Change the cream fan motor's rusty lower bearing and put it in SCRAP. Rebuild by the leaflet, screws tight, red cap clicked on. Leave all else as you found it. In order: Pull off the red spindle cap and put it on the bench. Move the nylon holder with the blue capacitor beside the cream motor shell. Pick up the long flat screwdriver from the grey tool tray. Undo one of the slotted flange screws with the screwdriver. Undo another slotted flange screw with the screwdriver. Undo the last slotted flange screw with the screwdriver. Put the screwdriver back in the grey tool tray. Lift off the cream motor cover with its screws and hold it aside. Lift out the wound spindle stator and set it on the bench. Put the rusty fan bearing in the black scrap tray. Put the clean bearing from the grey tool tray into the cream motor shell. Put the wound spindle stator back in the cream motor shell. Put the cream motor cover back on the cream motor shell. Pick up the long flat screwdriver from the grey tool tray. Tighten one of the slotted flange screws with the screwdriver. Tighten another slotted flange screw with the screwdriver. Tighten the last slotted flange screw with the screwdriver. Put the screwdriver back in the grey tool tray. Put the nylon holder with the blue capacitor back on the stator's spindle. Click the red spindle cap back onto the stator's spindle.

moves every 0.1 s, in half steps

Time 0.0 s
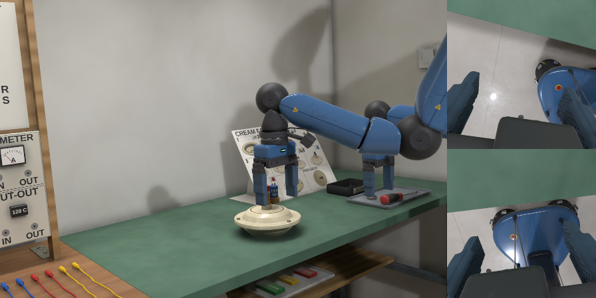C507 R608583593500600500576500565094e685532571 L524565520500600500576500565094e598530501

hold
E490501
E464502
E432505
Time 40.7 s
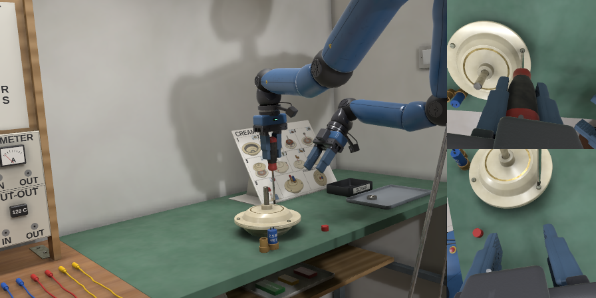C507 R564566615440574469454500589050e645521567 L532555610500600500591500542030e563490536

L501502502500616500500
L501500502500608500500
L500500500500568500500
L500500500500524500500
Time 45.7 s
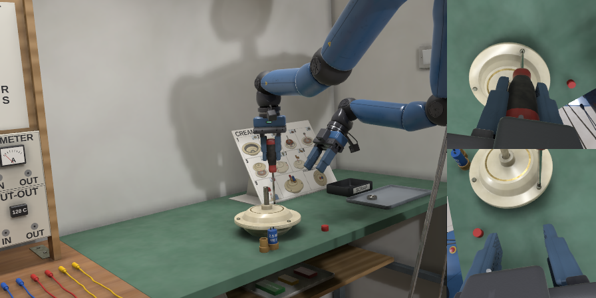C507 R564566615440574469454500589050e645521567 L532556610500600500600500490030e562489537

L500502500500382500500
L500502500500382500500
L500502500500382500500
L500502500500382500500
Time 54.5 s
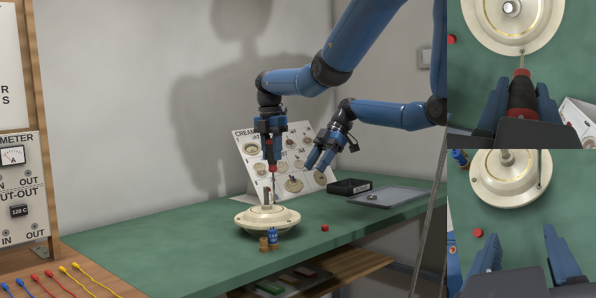C507 R564566615440574469454500589050e645521567 L532556610500600500421500562030e563489536

L500498500500392500500
L500490500500448500500
L500484500500514500500
L499488498500568500500
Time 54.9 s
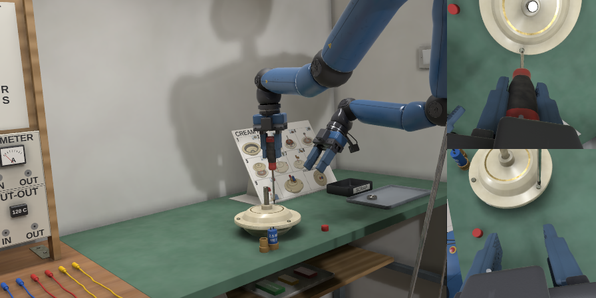C507 R564566615440574469454500589050e645521567 L532554610500600500410500544030e563490536

L501496497500602500500
L500498500500614500500
L500498500502616499500
L500500500502618499500
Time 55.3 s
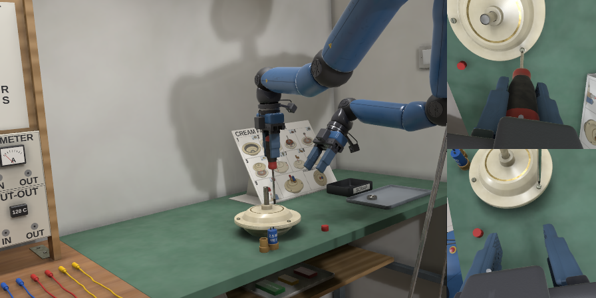C507 R564566615440574469454500589050e645521567 L532553610501600500475500597030e563490536

L499502498500618500500
L498500501501616502500
L501498502500616500500
L500500500500618500500
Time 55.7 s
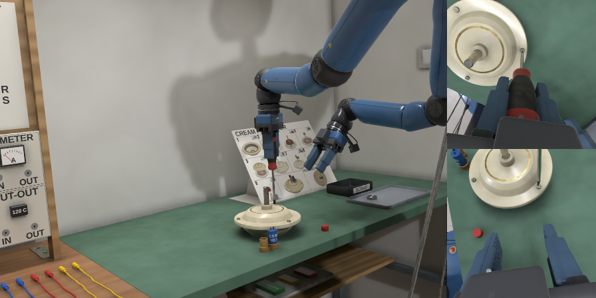C507 R564566615440574469454500589050e645521567 L532554610500600500560500580030e563490536

L500500500500618500500
L500502500500616500500
L501500502500616500500
L501500502500618500500
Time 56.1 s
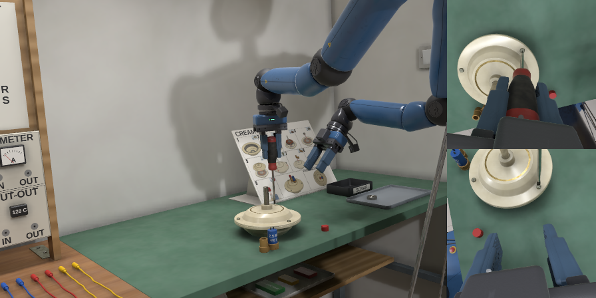C507 R564566615440574469454500589050e645521567 L532554610500600500600500504030e562489537

L502500499501610502500
L502500499500568500500
hold
hold
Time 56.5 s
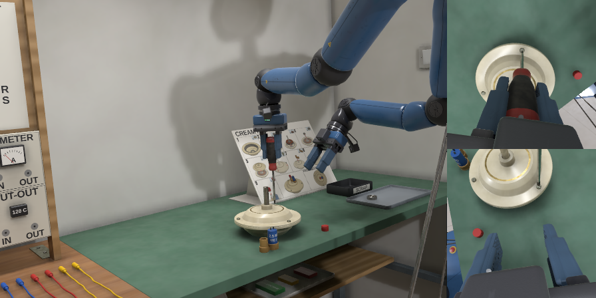C507 R564566615440574469454500589050e645521567 L532554610500600499593500463030e562489537

hold
L500506500502486499500
L500512500500466500500
L499508498500430500500
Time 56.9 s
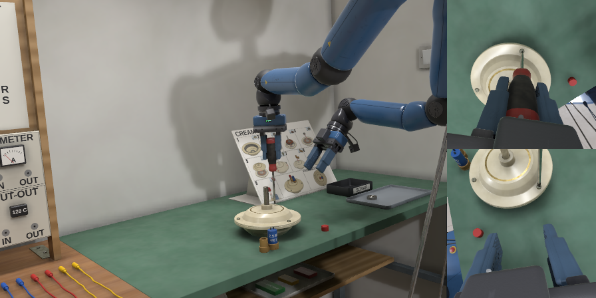C507 R564566615440574469454500589050e645521567 L532555610501600500597499475030e562489537

L499508498501398502500
L499508498500384500500
L499508498500382500500
L499508498500382500500
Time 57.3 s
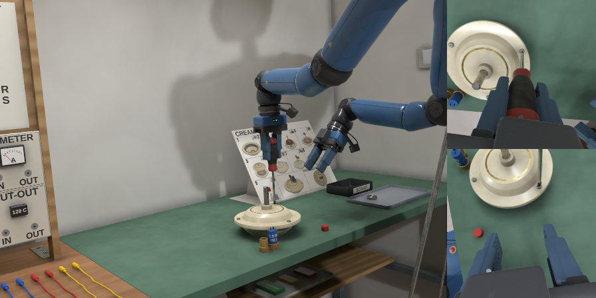C507 R564566615440574469454500589050e645521567 L532555610500600500584500553030e562489537

L499508498500382500500
L501508497500380500500
L501508497500386500500
L502508499500414500500
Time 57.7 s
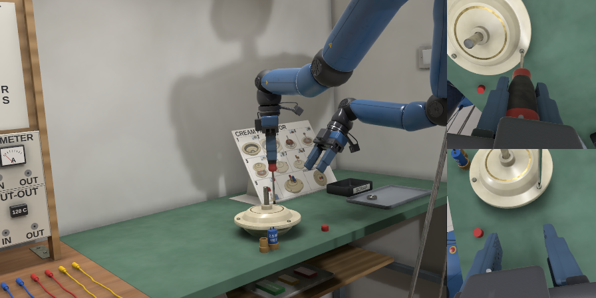C507 R564566615440574469454500589050e645521567 L532555610500600500505500600030e563490536

L500508500500444500500
L500508500499456498500
L500508500500460500500
L502508499500460500500
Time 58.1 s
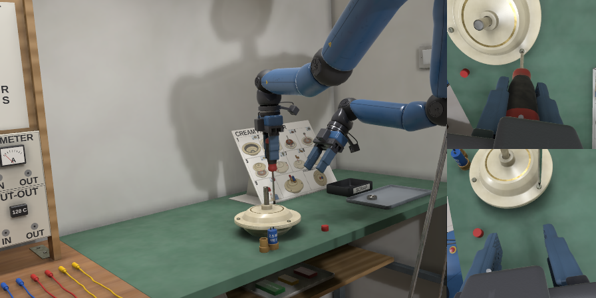C507 R564566615440574469454500589050e645521567 L532555610500600500472500596030e562489537

L502508499500454500500
L502508499502428499500
L502506499502398499500
L502504499502384499500
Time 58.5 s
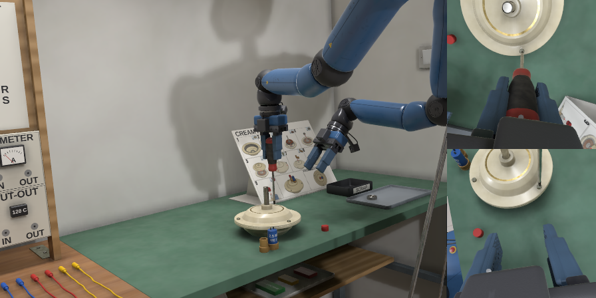C507 R564566615440574469454500589050e645521567 L532555610500600500429500571030e563490536

L502502499500390500500
L501500502500434500500
L501498502500482500500
L500494500502506499500
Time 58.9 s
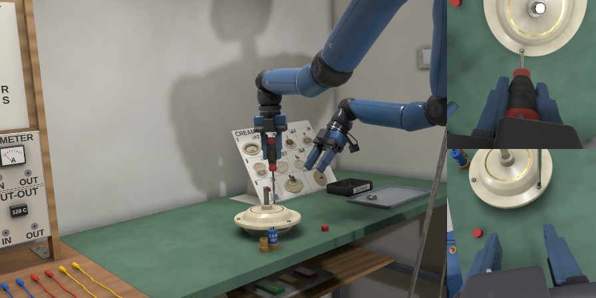C507 R564566615440574469454500589050e645521567 L532555610500600500404500528030e563490536

L502492499502510499500
L501494497500510500500
L500494500500510500500
hold
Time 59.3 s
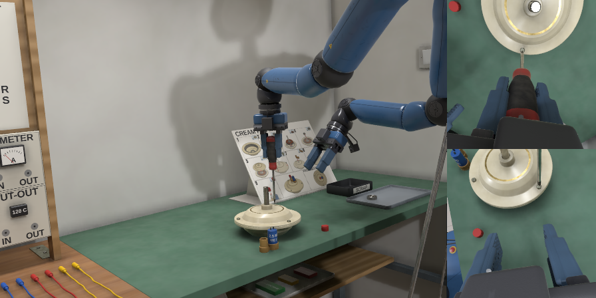C507 R564566615440574469454500589050e645521567 L532554610500600501406500535030e563490536

L500496500
hold
hold
L494488494498524501500
